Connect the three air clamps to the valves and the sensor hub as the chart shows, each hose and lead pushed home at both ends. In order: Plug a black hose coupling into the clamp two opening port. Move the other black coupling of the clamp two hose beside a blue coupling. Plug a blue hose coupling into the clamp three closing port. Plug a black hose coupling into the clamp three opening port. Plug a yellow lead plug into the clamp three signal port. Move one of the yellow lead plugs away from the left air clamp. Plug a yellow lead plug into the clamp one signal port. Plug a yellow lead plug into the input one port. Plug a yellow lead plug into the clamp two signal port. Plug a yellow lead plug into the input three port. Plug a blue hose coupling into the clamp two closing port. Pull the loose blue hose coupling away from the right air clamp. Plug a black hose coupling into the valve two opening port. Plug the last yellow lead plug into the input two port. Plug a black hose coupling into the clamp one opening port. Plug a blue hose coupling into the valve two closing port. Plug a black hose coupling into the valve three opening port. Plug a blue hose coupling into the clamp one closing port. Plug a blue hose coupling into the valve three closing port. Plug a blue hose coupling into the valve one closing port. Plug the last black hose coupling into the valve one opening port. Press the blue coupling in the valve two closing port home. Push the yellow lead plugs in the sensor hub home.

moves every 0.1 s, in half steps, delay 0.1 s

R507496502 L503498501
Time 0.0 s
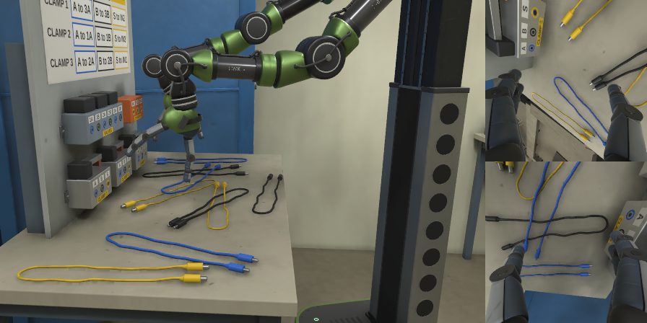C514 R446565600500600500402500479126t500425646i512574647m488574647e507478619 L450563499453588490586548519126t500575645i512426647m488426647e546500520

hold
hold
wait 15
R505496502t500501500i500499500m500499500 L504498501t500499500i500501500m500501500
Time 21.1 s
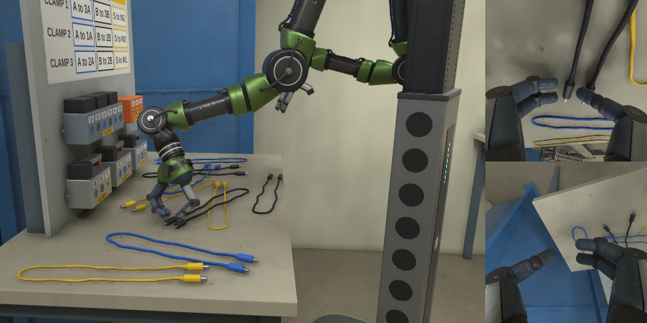C514 R534551656462592508478500402026t500478629i512521631m488521631e634510611 L457596496491598482590500456025t500522629i512480630m488480630e525508521

L502476499
L502476499
L502480499
L502486499
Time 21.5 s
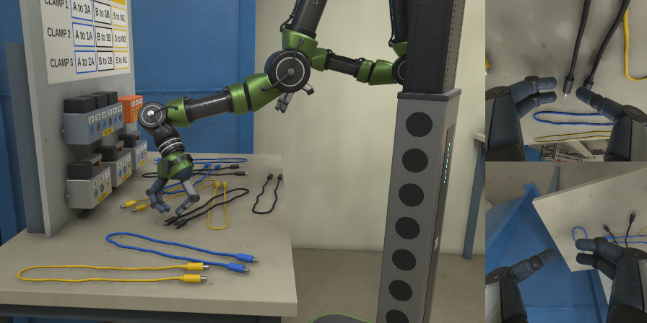C514 R534551656462592508478500402026t500478629i512521631m488521631e634510611 L456593496491598482590500456025t500522629i512479630m488480630e527509521

hold
hold
hold
L503498501
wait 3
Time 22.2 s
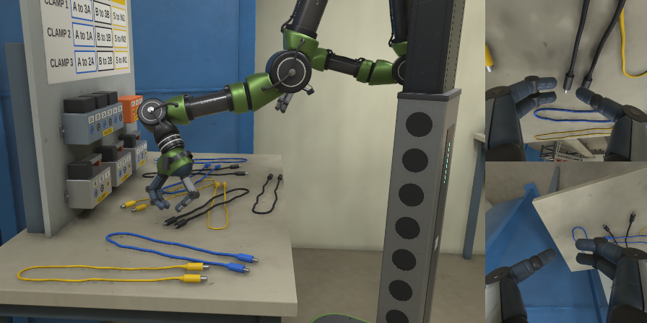C514 R534551656462592508478500402026t500478629i512521631m488521631e634510611 L456591496491598482590500456025t500522629i512479630m488480630e527509521

L501504497500506500500
L499512498500510500500
L499520496500514500500
L497524497501512502500
L497524499501510502500
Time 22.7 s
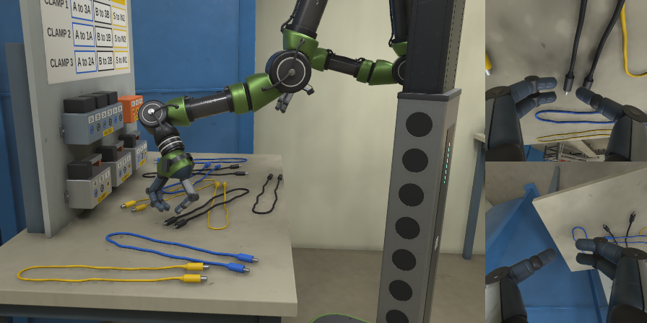C514 R534551656462592508478500402026t500478629i512521631m488521631e634510611 L456594496490598483587500451025t500522629i512479630m488480630e527509521

L496522501
L497518503
L499514503
L504510499
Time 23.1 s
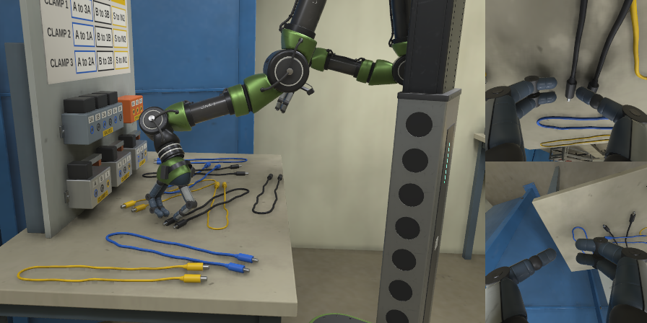C514 R534551656462592508478500402026t500478629i512521631m488521631e634510611 L455597496489598484586501448025t500522629i512479630m488480630e525508521

L508508497
L509506495
L509506497t500497500i500504500m500504500
Lt500496500m500505500
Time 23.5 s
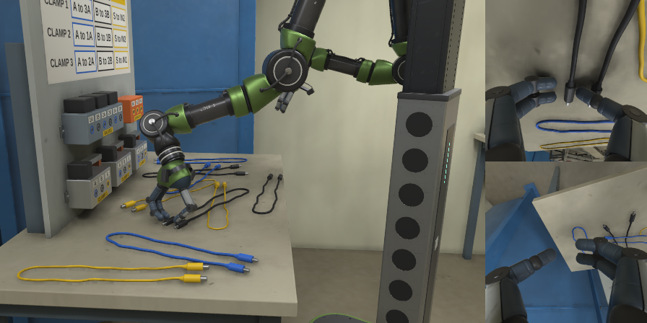C514 R534551656462592508478500402026t500478629i512521631m488521631e634510611 L456599496489598484586501448025t500521629i512480630m488480630e525508521

L506506498t500496501i500504501
L504508499t500496501i500504501m500505500
Lt500496501i500504501m500505500
Lt500496501i500504501m500505500
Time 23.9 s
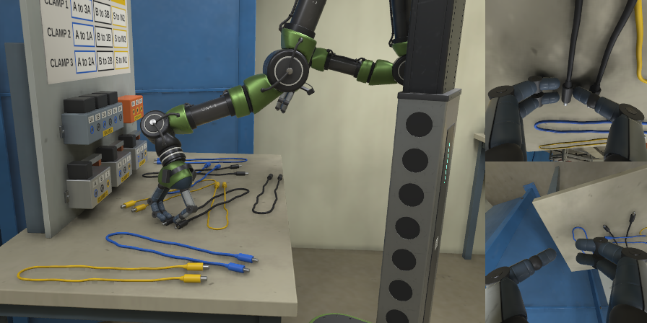C514 R535551656462592508478500402026t500478629i512521631m488521631e634510611 L456599495489598484586501448014t500516629i512485630m488485630e525508521

Lt500499501i500504501m500505500
Lt500499500i500500501m500501499
Lt500495497i500503499m500504497
Lt500490494i500506497m500507495
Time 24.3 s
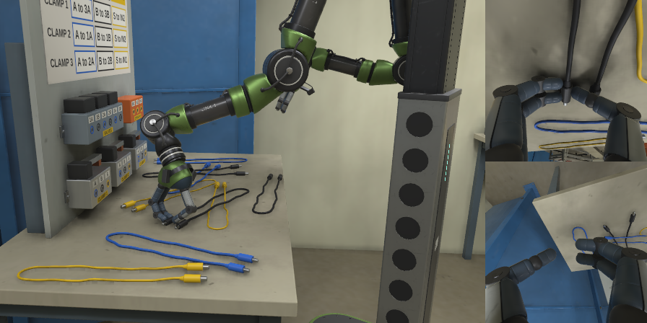C514 R534551656462592508478500402026t500478629i512521631m488521631e634510611 L456599495489598483586501448011t500515629i512487630m488488631e525508521

Lt500489493i500507496m500508495
Lt500490494i500507497m500508496
L504500501t500491495
L504490501
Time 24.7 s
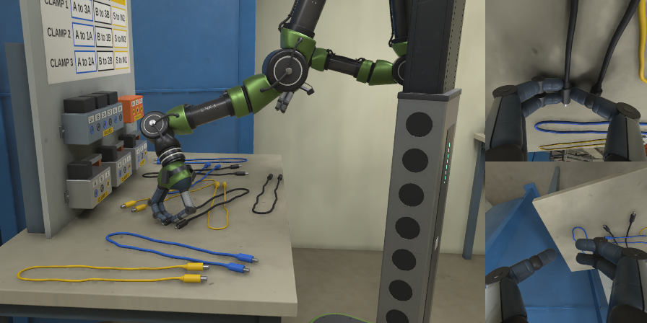C514 R534551656462592508478500402026t500478629i512521631m488521631e634510611 L456599496489598484586501448008t500513627i512488628m488488629e525508521

L504470501
L502446499
L501420502498502501500t500495498i500505498m500506497
L500406511501506502500
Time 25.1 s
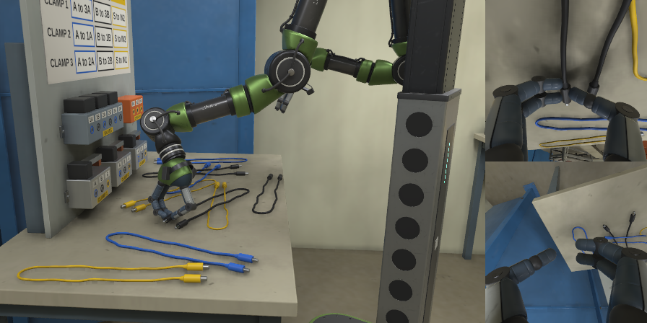C514 R534551656462592508478500402026t500478629i512521631m488521631e634510611 L456594496489598484586501448007t500512626i512487629m488488630e529509521

L491406529501518502500t500494498i500506498m500507497
L482418549505532502500t500492496i500507497m500508496
L469438577505550502500t500491495i500508496m500509495
L460456600508564504500t500491495
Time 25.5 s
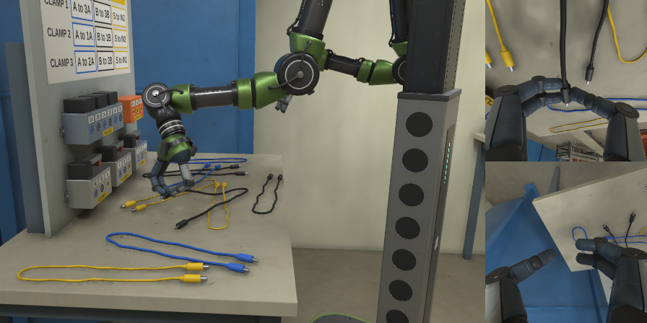C514 R534551656462592508478500402026t500478629i512521631m488521631e634510611 L454580501486598486579503439007t500512627i512487630m488489630e533510523

L453472617507576502500t500494498i500506498m500507497
L448478627507582502500
L448482632505584502500i500506497
L446484632504584501500t500493496i500507496m500508496
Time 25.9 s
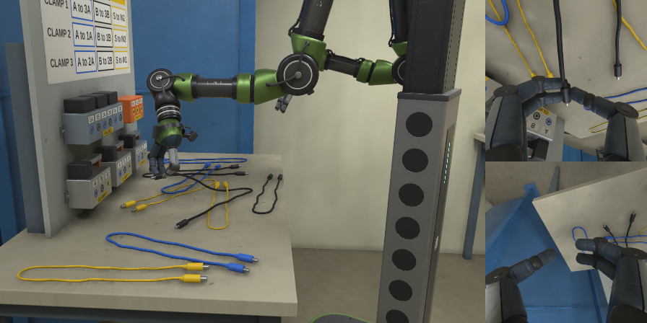C514 R534551656462592508478500402026t500478629i512521631m488521631e634510611 L446575519482598497548506412007t500512628i512487631m488489631e533510526

L447486630503584501500t500492495i500508495m500509495
L447490624500582500500t500490494i500509495m500510494
L451502610498572501500
L452514590498558501500
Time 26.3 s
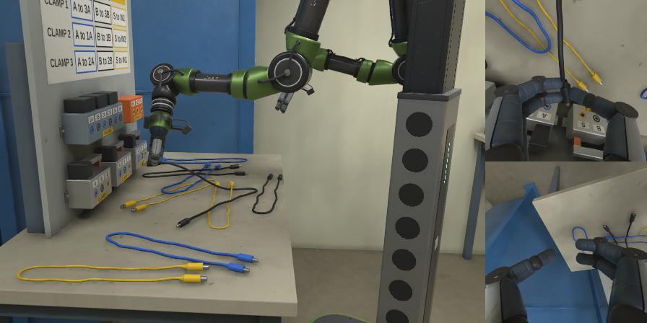C514 R534551656462592508478500402026t500478629i512521631m488521631e634510611 L437573541483598506503506400006t500511627i512487631m488489631e528509531

L457530563499540503500
L461538540501526502500
L471538519
L477532508
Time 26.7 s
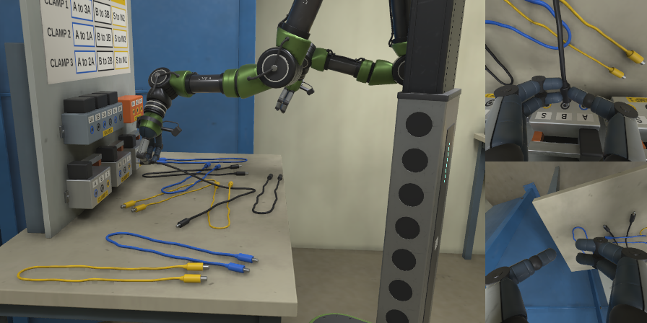C514 R534551656462592508478500402026t500478629i512521631m488521631e634510611 L429578551484598509479505402006t500511627i512487631m488489631e521506535

L484520502
L491512499t500493496i500508496m500509495
Lt500494498i500507497m500507496
hold
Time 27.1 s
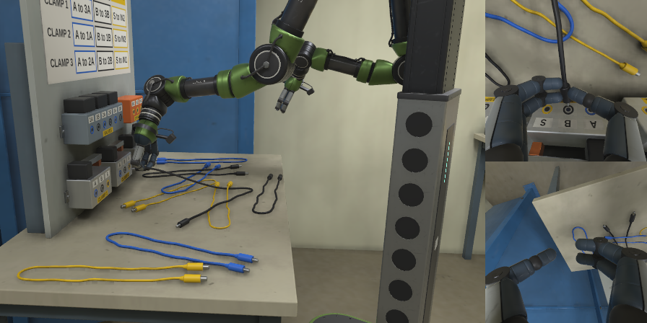C514 R534551656462592508478500402026t500478629i512521631m488521631e634510611 L426582552484598509478506403006t500511627i512487631m488489631e518505536

L502498499t500494497
Li500507496m500508496
hold
hold
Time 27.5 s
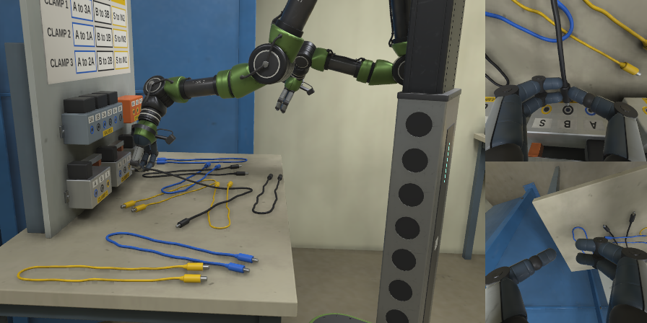C514 R534551656462592508478500402026t500478629i512521631m488521631e634510611 L426582552484598509478506403006t500511628i512487631m488489631e518505536

L498498501
L494496500499502503500
L490496502499504503500
L485496501499506503500
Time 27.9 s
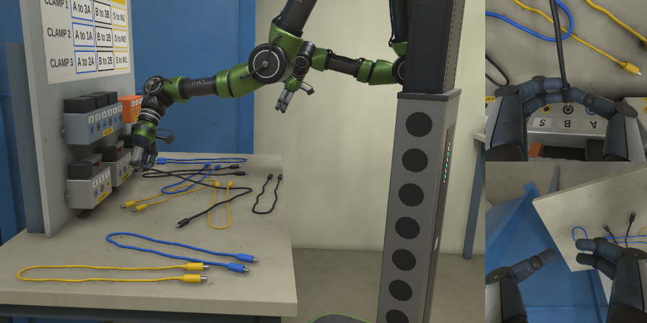C514 R534551656462592508478500402026t500478629i512521631m488521631e634510611 L426582552484598509478505403006t500511628i512487631m488489631e518504536

L484498502
L485500499
L487500500
L489502500
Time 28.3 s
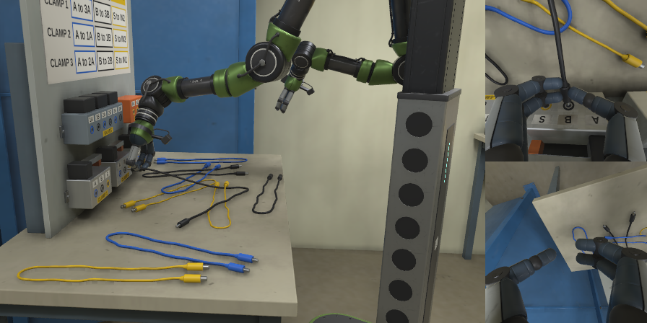C514 R534551656462592508478500402026t500478629i512521631m488521631e634510611 L423582552483598509476505403006t500511628i512487631m488489631e515503537

L489502500
L489500500
L492496501
L494494500t500493496i500508496m500508495
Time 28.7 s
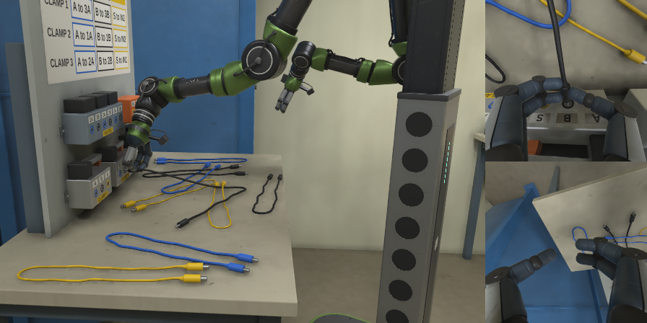C514 R534551656462592508478500402026t500478629i512521631m488521631e634510611 L421583552483598509476505403006t500511627i512487631m488489631e513502537

L494494500t500492496m500509495
Lt500491495i500510495m500510494
hold
Lt500491494
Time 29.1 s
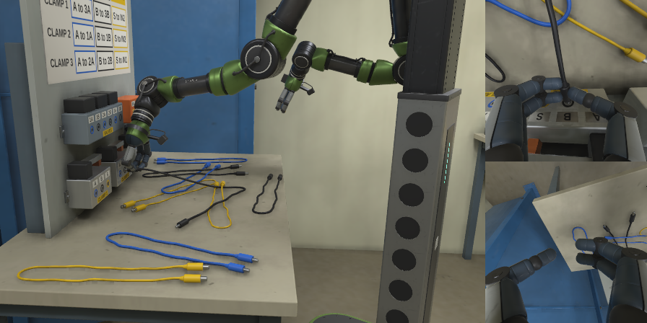C514 R534551656462592508478500402026t500478629i512521631m488521631e634510611 L421582552483598509476505403006t500511627i512487631m488489632e513502538

Lm500511494
hold
L496496499t500489493i500512493m500513492
L491496499t500487491i500514492m500514491
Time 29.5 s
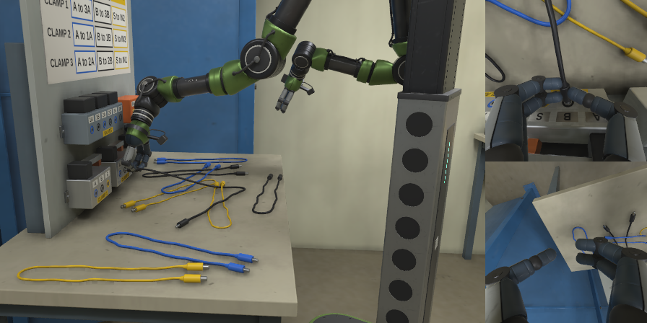C514 R534551656462592508478500402026t500478629i512521631m488521631e634510611 L421583552483598509476505403006t500510627i512487631m488489632e513502538

L487496498
L478496499
L475498501t500487491
L472496500
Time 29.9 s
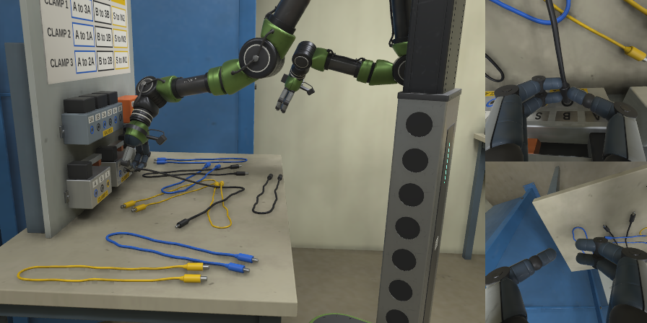C514 R535551656462592508478500402026t500478629i512521631m488521631e634510611 L420583552484598509475505403005t500510627i512487631m488488632e511501538

L470496500
hold
hold
hold
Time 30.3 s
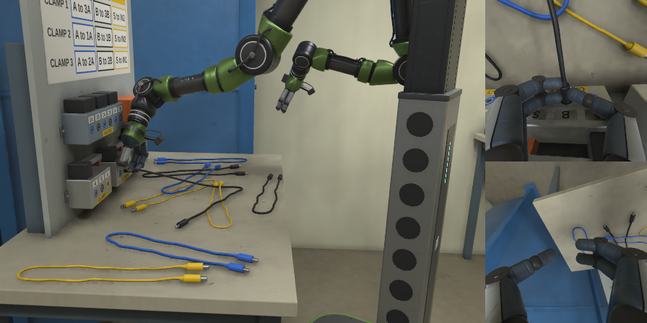C514 R535551656462592508478500402026t500478629i512521631m488521631e634510611 L419583552484598509475505403005t500510626i512487631m488488631e509500538

hold
L487494500
L494494500
L502494499
L508494499
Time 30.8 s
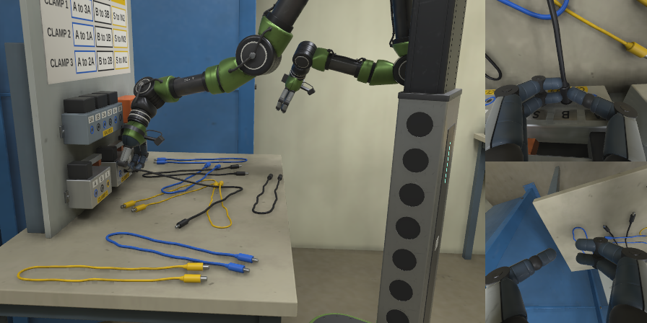C514 R535551656462592508478500402026t500478629i512521631m488521631e634510611 L419583552483598509475505403005t500510626i512487631m488488631e510500538

hold
hold
hold
hold
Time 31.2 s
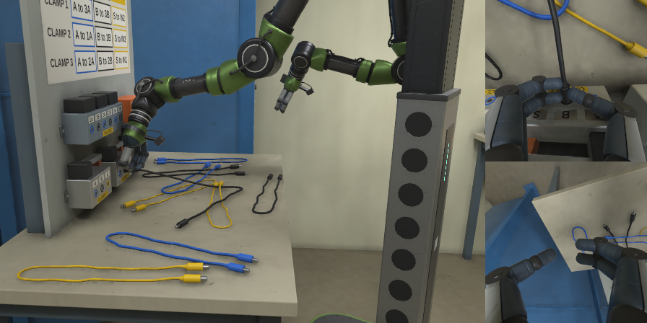C514 R534551656462592508478500402026t500478629i512521631m488521631e634510611 L419583552483598509475505403005t500510626i512487631m488488632e511501538

Lt500489493i500512493m500513492
Lt500497497i500505496m500505495
Lt500506502i500497499m500496498
Lt500510503i500494500m500493499
L506498498t500510504i500493500m500492500
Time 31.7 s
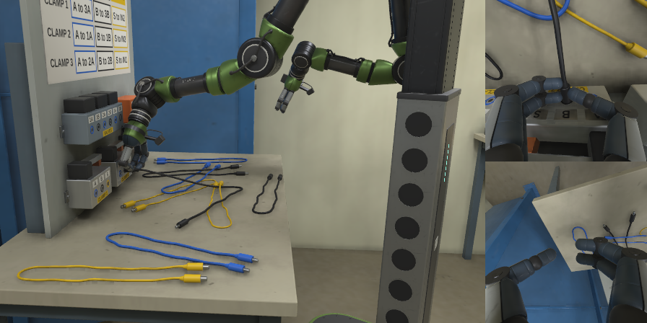C514 R534551656462592508478500402026t500478629i512521631m488521631e634510611 L419583552483598509476505403009t500513627i512486630m488487630e511501538

Lt500507502i500495500m500494501
Lt500502500i500498500m500498500
hold
Lt500499500
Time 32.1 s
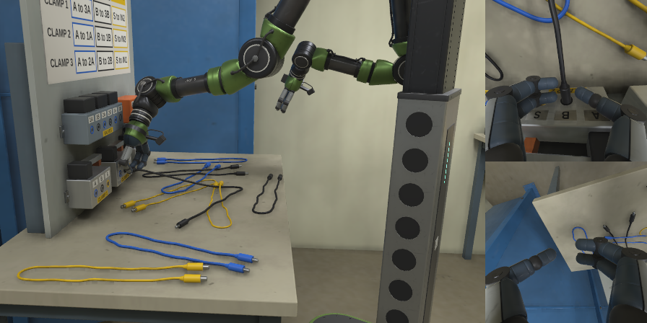C514 R534551656462592508478500402026t500478629i512521631m488521631e634510611 L419583552483598509476505403023t500521630i512481631m488481631e512501538

hold
hold
hold
L504496501
L506492500
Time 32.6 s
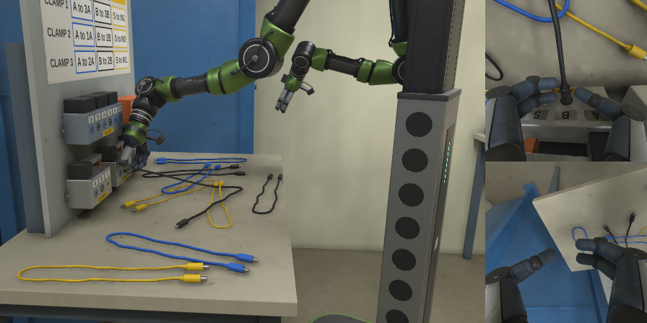C514 R534551656462592508478500402026t500478629i512521631m488521631e634510611 L419583552483598509476505403022t500520630i512481631m488481630e512501538

L512484498
L523474494500498500500
L541470483502490499500
L558470466502478499500
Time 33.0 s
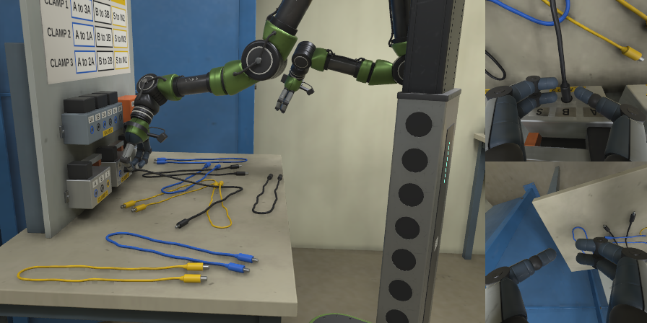C514 R534551656462592508478500402026t500478629i512521631m488521631e634510611 L422579551483598509477505403022t500520630i512481631m488481630e516504536

L570480440504462499500t500502500i500498500m500498500
L579492418504444499500
L584506397504430499500
L588516385504422499500
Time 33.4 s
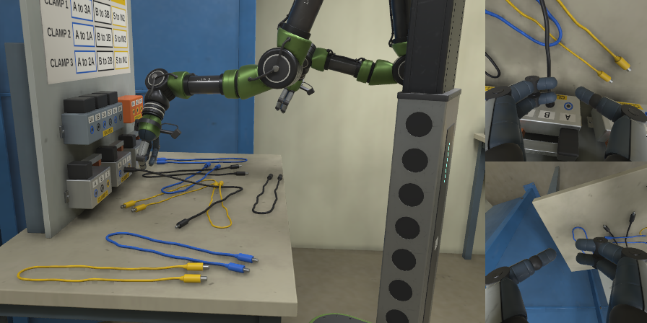C514 R534551656462592508478500402026t500478629i512521631m488521631e634510611 L434577540481598507504507400025t500522630i512479631m488479630e526508531

L590520378501418497500
L592522377499416498500
L590522378497416497500
L589522376494414496500
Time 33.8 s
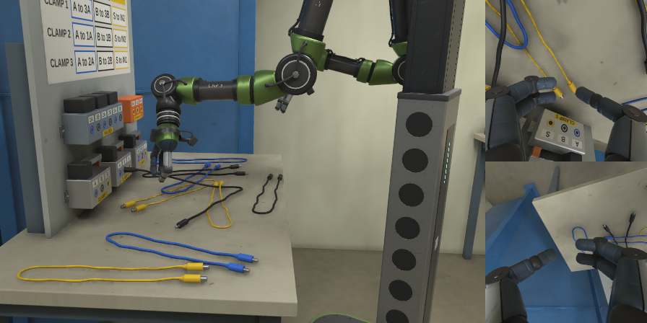C514 R534551656462592508478500402026t500478629i512521631m488521631e634510611 L448581520480598498548508413026t500522630i512479631m488479630e535511526

L586524379492418495500
L579528384491424493500
L567530397491436493500
L550532416492450495500
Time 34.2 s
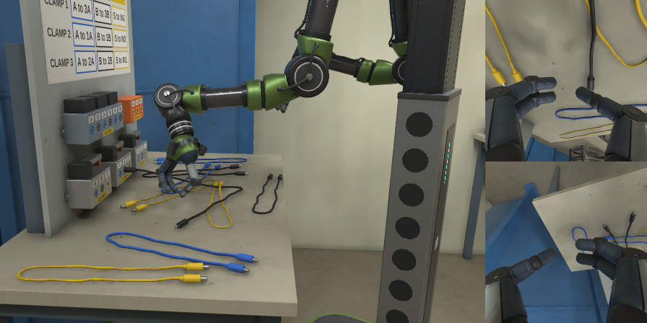C514 R534551656462592508478500402026t500478629i512521631m488521631e634510611 L461586500487598487581503442026t500522630i512479631m488479630e538511522

L531530440492466496500
L516526462
L505518479497492499500
hold
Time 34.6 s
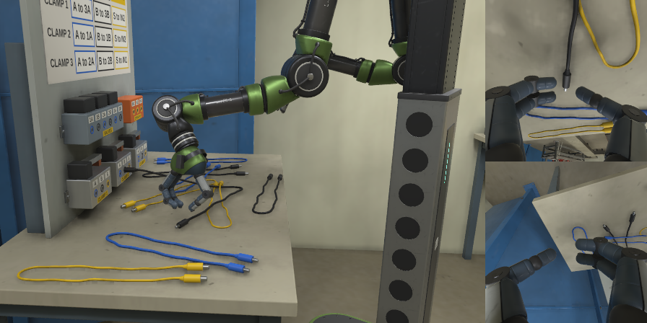C514 R534551656462592508478500402026t500478629i512521631m488521631e634510611 L465590492491598482589500454026t500522630i512479631m488479630e537511521

hold
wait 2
L502506499500498500500
L504514499
L504524499500496500500
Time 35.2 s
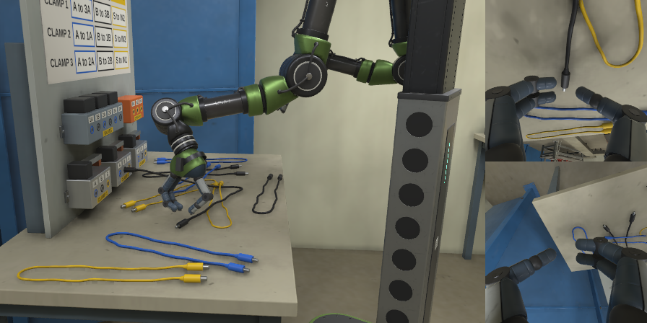C514 R534551656462592508478500402026t500478629i512521631m488521631e634510611 L465591492491598482589500455026t500522630i512479631m488479630e536511521

L504530499501496502500
L502530499
L502528499
L502520499
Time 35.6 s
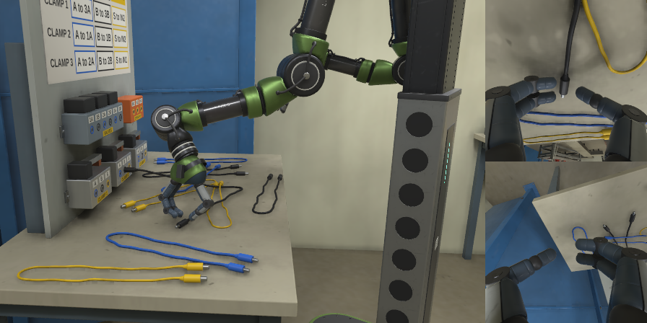C514 R534551656462592508478500402026t500478629i512521631m488521631e634510611 L465596491491598482590500457026t500522630i512479631m488479630e534511520

L502514499t500495500i500504500m500504500
L502508499i500505500m500505500
L503506501t500495500i500505500
L503504501t500495500i500505500m500505500
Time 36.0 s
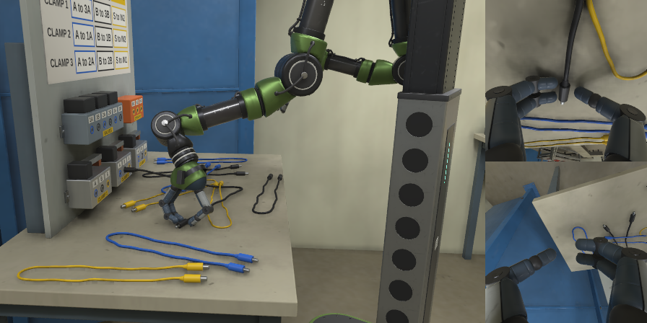C514 R534551656462592508478500402026t500478629i512521631m488521631e634510611 L465599491491598482590501457019t500518630i512482631m488482631e533510520

L503506501t500495500i500505500m500505500
Lt500495500i500505500m500505500
Lt500501500i500502500m500502500
Lt500496498i500502499m500503498
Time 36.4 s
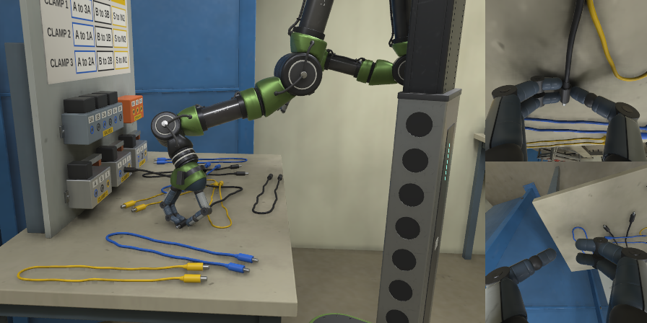C514 R534551656462592508478500402026t500478629i512521631m488521631e634510611 L465599492491598482590501457010t500514629i512487630m488486631e533510520

Lt500492495i500505497m500506496
Lt500488493i500507497m500508495
Li500507497
L504500499i500508497m500508496
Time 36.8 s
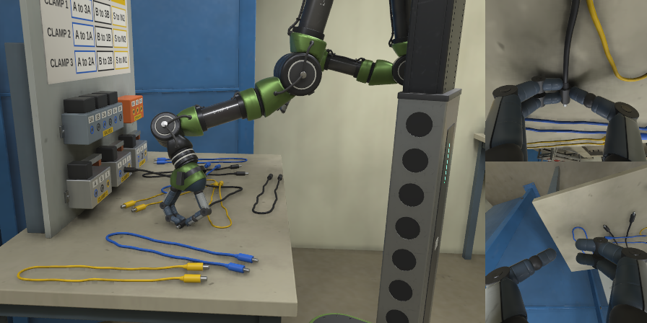C514 R534551656462592508478500402026t500478629i512521631m488521631e634510611 L465599492491598482590501457007t500512628i512487629m488487630e533510520

L504496499
L504488499
L504472499
L506452500t500494497i500506497m500506497
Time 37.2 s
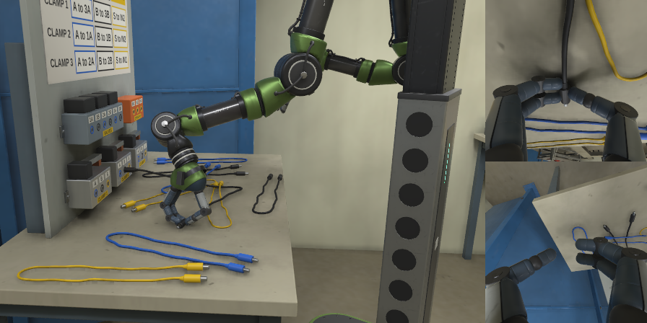C514 R534551656462592508478500402026t500478629i512521631m488521631e634510611 L465598491491598482590501457007t500511627i512487630m488487630e534510520

L516436498500498500500
L530428495500496500500
L559436491501490502500
L584450486499486503500t500492496i500507497m500508497
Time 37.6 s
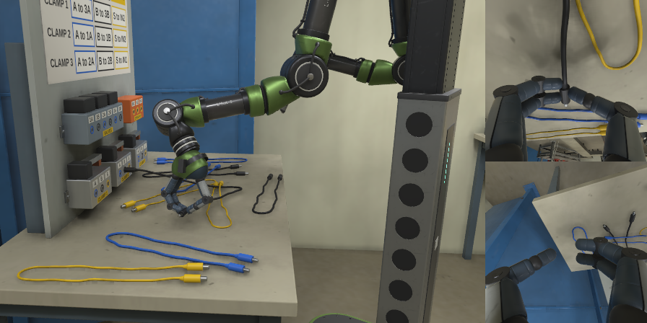C514 R534551656462592508478500402026t500478629i512521631m488521631e634510611 L468589491491598482591501458007t500511627i512487630m488487630e541512521

L615472482499482503500t500491495i500508496m500508496
L633488479499478503500i500509496m500509496
L639502479500476500500t500491494m500509495
L629512481500476500500
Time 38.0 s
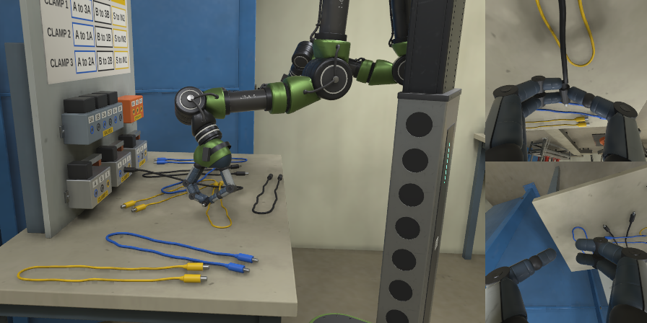C514 R534551656462592508478500402026t500478629i512521631m488521631e634510611 L485584488491598481595502467006t500510627i512487630m488487630e558513524

L605526485499480498500t500492496i500508496m500508496
L577538489499484498500t500494498i500506497m500507497
L546550492501490496500
L524554496t500494497
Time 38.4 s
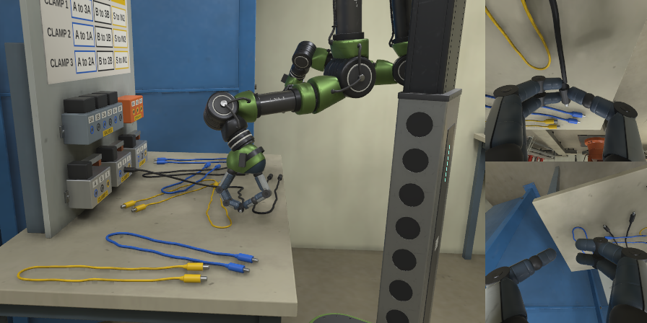C514 R535551656462592508478500402026t500478629i512521631m488521631e634510611 L502588486494598480598502478006t500510627i512487631m488487631e567512528

L509550497i500507497
L504540499
L502528499
L500516500
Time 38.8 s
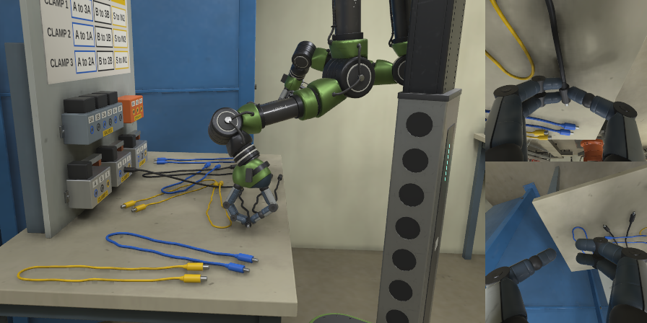C514 R534551656462592508478500402026t500478629i512521631m488521631e634510611 L504596485496598481598500480006t500510628i512487631m488487631e565512527

hold
hold
hold
L503498497
L503494490
